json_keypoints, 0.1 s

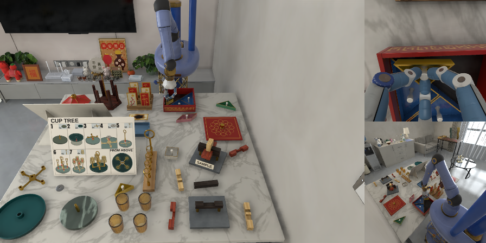R 391 -19 74, -5 -6 -100, -86 51 1, 9, tips 0 -15 146, 11 6 146, -9 5 146. Base. Camera 1782 50 1027, -77 1 -64, 1 100 0
{"arm": {"points": [396.6, -11.1, 194.1, 403.2, -25.9, 74.3, 378.6, -11.5, 74.6], "thumb": [0.0, -14.7, 146.0], "index": [10.5, 5.8, 146.1], "middle": [-8.9, 4.8, 145.9]}, "base": [0.0, 0.0, 0.000]}

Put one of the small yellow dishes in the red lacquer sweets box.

{"arm": {"points": [396.5, -11.0, 182.9, 399.6, -23.7, 63.2, 382.3, -13.6, 63.3], "thumb": [0.0, -4.9, 141.1], "index": [-0.4, -1.6, 139.4], "middle": [0.2, -1.2, 140.6]}, "base": [-0.1, 0.0, 0.000]}
